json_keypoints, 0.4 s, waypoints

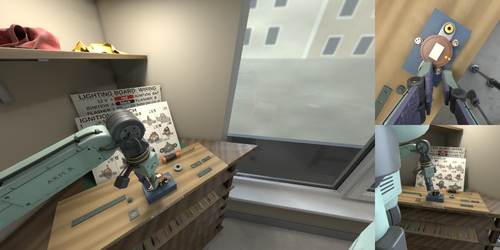R 551 -77 103, 10 -14 -98, -80 -60 0, 12. Base. Camera 237 -44 483, 77 -43 -47, -48 -87 0
{"arm": {"points": [538.5, -59.3, 220.9, 563.8, -67.0, 102.7, 537.9, -86.2, 102.9]}, "base": [0.0, 0.0, 0.000]}

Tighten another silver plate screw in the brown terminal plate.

{"arm": {"points": [525.9, -78.9, 221.7, 549.5, -67.1, 103.5, 543.3, -98.7, 103.5]}, "base": [-0.1, 0.1, 0.000]}
